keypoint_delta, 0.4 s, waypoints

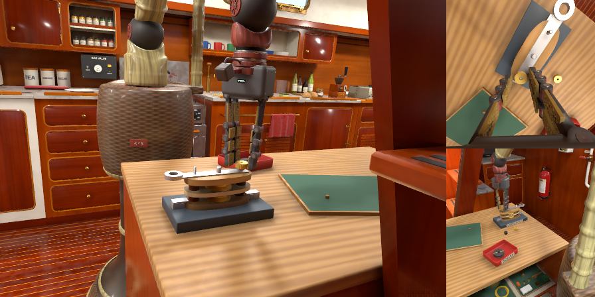R 49 168 595, 0 100 0, -83 0 55, 34. Base. Camera 285, 1 25 97, 100 -6 0

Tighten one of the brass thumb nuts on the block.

R500500500490500539509500460 B500500500
